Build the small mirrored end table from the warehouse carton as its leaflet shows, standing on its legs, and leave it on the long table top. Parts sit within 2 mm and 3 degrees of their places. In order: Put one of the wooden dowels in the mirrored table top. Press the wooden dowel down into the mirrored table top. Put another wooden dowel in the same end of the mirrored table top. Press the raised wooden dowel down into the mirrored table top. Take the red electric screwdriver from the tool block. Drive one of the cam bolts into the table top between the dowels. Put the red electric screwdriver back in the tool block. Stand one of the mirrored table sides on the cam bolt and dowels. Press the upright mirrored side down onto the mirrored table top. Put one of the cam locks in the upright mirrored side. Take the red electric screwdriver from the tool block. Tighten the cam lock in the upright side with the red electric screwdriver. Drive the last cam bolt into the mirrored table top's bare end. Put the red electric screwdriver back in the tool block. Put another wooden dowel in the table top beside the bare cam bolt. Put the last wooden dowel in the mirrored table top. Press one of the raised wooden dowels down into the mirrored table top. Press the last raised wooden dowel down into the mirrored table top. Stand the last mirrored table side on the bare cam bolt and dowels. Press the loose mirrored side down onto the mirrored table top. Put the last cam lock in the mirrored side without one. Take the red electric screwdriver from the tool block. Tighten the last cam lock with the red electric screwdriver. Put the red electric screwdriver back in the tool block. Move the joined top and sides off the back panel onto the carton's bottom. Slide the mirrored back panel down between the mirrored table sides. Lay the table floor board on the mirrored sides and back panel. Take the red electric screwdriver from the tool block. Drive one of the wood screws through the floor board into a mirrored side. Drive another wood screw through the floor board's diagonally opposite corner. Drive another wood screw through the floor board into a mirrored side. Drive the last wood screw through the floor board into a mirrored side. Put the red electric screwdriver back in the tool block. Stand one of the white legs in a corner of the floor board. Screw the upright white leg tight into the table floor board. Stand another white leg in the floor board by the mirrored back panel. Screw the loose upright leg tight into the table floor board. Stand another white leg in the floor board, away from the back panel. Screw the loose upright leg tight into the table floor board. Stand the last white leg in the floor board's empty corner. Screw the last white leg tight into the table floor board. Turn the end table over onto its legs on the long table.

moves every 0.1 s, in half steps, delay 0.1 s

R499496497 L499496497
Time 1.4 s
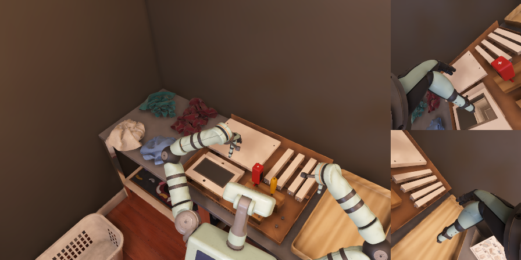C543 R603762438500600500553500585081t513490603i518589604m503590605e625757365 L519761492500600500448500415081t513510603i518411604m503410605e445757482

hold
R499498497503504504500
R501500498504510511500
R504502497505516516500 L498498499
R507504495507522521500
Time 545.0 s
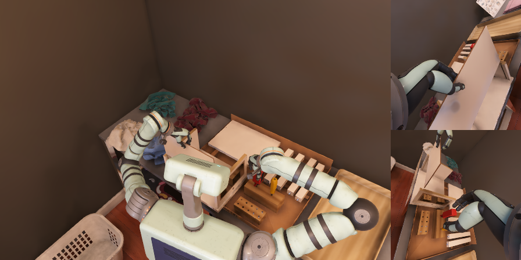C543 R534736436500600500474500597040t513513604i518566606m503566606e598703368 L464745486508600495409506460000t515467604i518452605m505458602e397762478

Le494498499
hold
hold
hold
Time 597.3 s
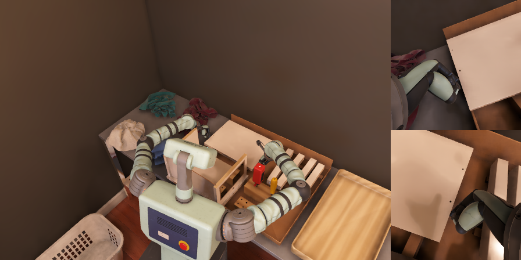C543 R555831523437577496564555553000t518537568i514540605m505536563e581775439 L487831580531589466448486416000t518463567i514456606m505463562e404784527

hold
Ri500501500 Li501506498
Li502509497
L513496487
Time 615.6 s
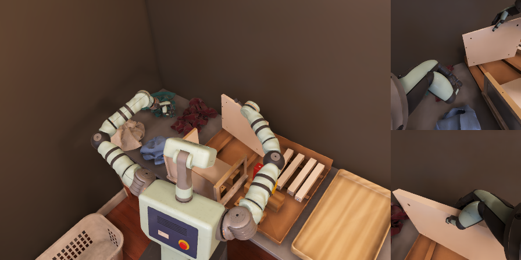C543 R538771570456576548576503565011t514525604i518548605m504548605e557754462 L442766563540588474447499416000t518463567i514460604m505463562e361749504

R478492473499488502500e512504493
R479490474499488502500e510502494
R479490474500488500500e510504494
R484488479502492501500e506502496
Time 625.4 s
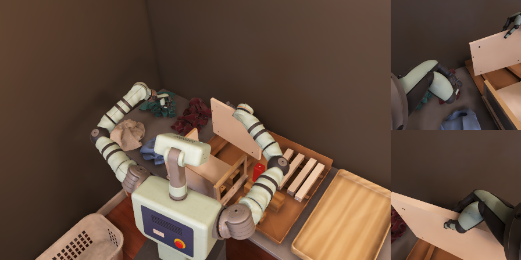C543 R528762556456576547573500568011t512514604i518537604m503538605e561753454 L441753563540588475446500416000t518463567i514460604m505463562e362742505

R502496496
R501488494500500500500i494468473m503477479
R500486491
hold
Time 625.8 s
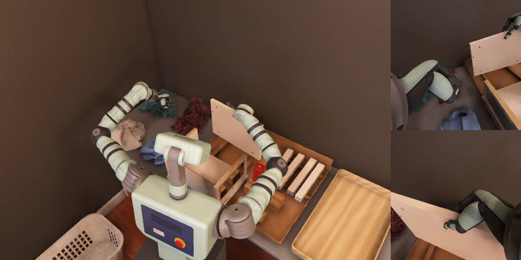C543 R528763557456577546573501568011t512514604i518537604m504538605e559756455 L442754563540588474446499416000t518463567i514460604m505463562e363743506

Ri494468472m503476478
hold
hold
hold
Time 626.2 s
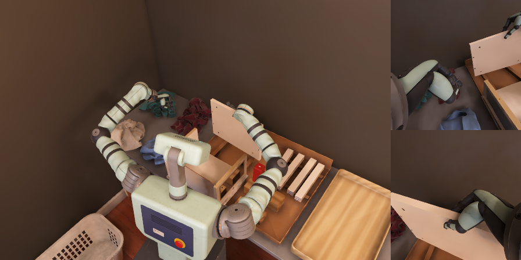C543 R528763556456577547573501568011t512514604i518537604m504537605e559755455 L442754563540588474446499416000t518463567i514460604m505463562e362743506

R501482494
R499474493500498500500
R496462494500494500500
R496450496500492500500
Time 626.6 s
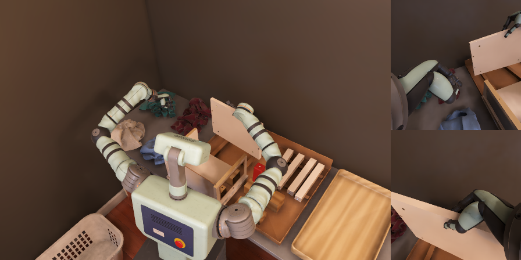C543 R528761556455577546572501569011t512514604i518537604m504537605e559754455 L442754563540588474446499416000t518463567i514460604m505463562e362743506

R493440496500490500500
R493434496500490500500
R490430493499492502500
R489430490501494503500
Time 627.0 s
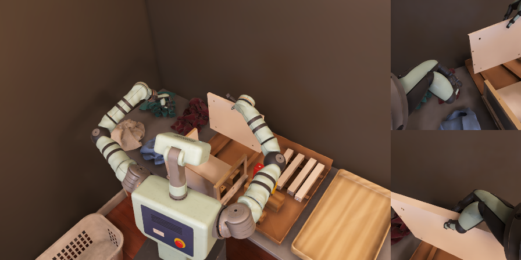C543 R526749557452577543567500574011t512514604i518537604m504537605e557748457 L442754563540588474446499416000t518463567i514460604m505463562e362743506

R487430485502494501500
R487434480
R487436476i494468471
R485438472
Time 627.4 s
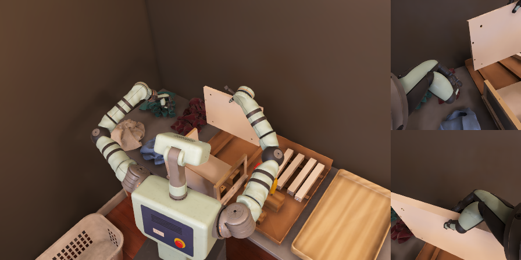C543 R523736555451576541564500576011t512514604i518537604m504537605e554741457 L442754563540588474446499416000t518463567i514460604m505463562e362743506

R480442468
R476452463
R471464459
R467470454
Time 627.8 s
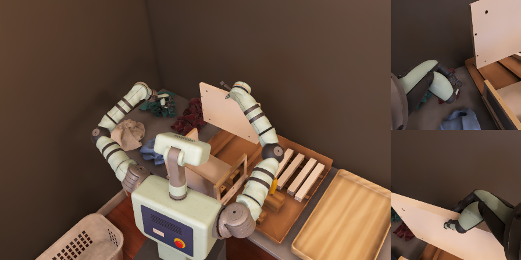C543 R518726548451576542565500576011t512514604i518537604m504537605e554735456 L442754563540588474446499416000t518463567i514460604m505463562e362743506

R465476449
R463482448
R465486449
R466488452
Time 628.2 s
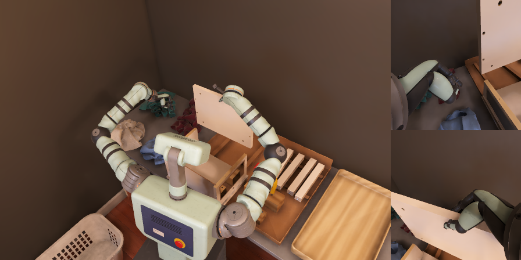C543 R509723537451576542565500576011t512513604i518537604m504537605e557732454 L442754563540588474446499416000t518463567i514460604m505463562e363743506

R466490452
R468492453
R467494454i494467471
R467494454
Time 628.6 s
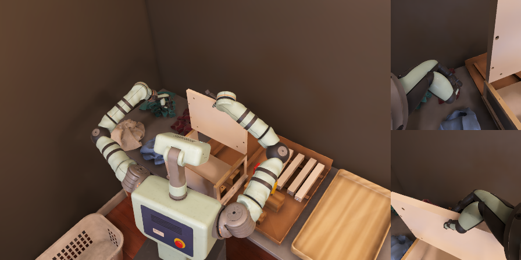C543 R502723529451576542565500576011t512513604i518537604m504537605e558730452 L442754563540588474446499416000t518463567i514460604m505463562e363743506

R469494454
R469494454
R469492458
R471492459
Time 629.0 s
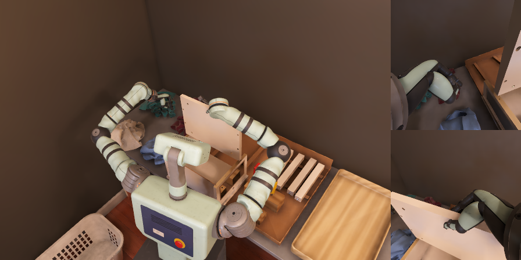C543 R493724520451576542565500576011t512514604i517537604m504537605e558725450 L442754563540588474446499416000t518463567i514460604m505463562e363743506

R476494463
R478494467i494467470
R482494469
R481494471
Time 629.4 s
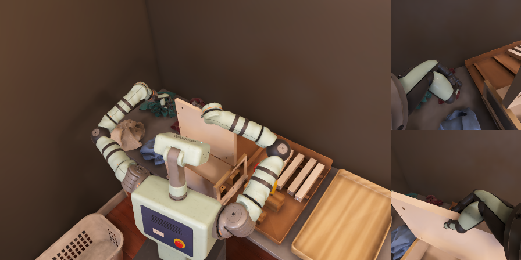C543 R489724514451576542565500576011t513514604i517537604m504537605e557722449 L441754563540588474446499416000t518463567i514460604m505463562e363743506

R483492471
R483494471
R484494474
R487494478
